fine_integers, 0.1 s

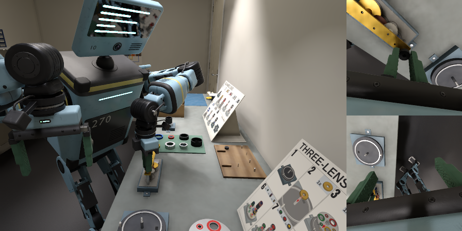R 421 -369 269, 0 0 -100, -60 -80 0, 110. L 398 -80 101, 0 0 -100, 89 -46 0, 20. Base. Camera 836 -526 514, -56 76 -34, 81 59 1
42052,-36852,26861,-29759,9997,26,11000,39782,-7975,10054,26839,16297,27,1995,0,0,0

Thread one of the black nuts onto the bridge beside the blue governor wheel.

42046,-36855,26863,-29758,9998,26,11000,39742,-7985,9482,26847,16288,37,0,13,-14,1
